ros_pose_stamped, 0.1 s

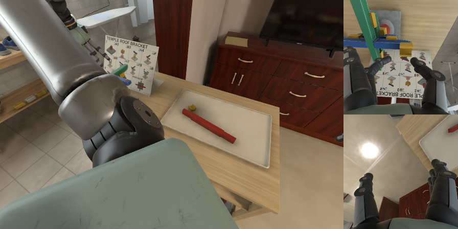R 590 -12 294, 0 0 -100, 0 100 0, 126, tips 0 -75 145, 23 74 147, 0 74 147, -23 74 147. L 7 845 273, 16 7 -98, -57 82 -3, 43, tips 0 31 144, 23 -98 133, 0 -29 146, -23 -103 129. Base. Head 65 48. Camera 86 75 599, 28 60 -75, 91 -42 0
right_pose: {position: {x: 0.5902, y: -0.0122, z: 0.2940}, orientation: {x: 0.000, y: -1.000, z: 0.001, w: 0.001}}
right_gripper: {position: 0.1261}
right_thumb: {thumb_x: 0.0000, thumb_y: -0.0753, thumb_z: 0.1451}
right_index: {index_x: 0.0230, index_y: 0.0736, index_z: 0.1467}
right_middle: {middle_x: 0.0000, middle_y: 0.0736, middle_z: 0.1467}
right_ring: {ring_x: -0.0230, ring_y: 0.0736, ring_z: 0.1467}
left_pose: {position: {x: 0.0067, y: 0.8446, z: 0.2731}, orientation: {x: -0.299, y: 0.950, z: 0.010, w: 0.088}}
left_gripper: {position: 0.0426}
left_thumb: {thumb_x: 0.0000, thumb_y: 0.0313, thumb_z: 0.1444}
left_index: {index_x: 0.0230, index_y: -0.0978, index_z: 0.1333}
left_middle: {middle_x: 0.0000, middle_y: -0.0290, middle_z: 0.1463}
left_ring: {ring_x: -0.0230, ring_y: -0.1025, ring_z: 0.1292}
base: {forward: 0.0000, left: 0.0000, turn_left: 0.000}
head: {pan: 1.132, tilt: 0.838}

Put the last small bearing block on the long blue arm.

right_pose: {position: {x: 0.5902, y: -0.0117, z: 0.2940}, orientation: {x: 0.000, y: -1.000, z: 0.001, w: 0.001}}
left_pose: {position: {x: 0.0347, y: 0.8254, z: 0.2789}, orientation: {x: -0.233, y: 0.969, z: 0.000, w: 0.085}}
left_gripper: {position: 0.0371}
left_thumb: {thumb_x: 0.0000, thumb_y: 0.0273, thumb_z: 0.1444}
left_index: {index_x: 0.0230, index_y: -0.1019, index_z: 0.1293}
left_middle: {middle_x: 0.0000, middle_y: -0.0230, middle_z: 0.1453}
left_ring: {ring_x: -0.0230, ring_y: -0.1027, ring_z: 0.1299}
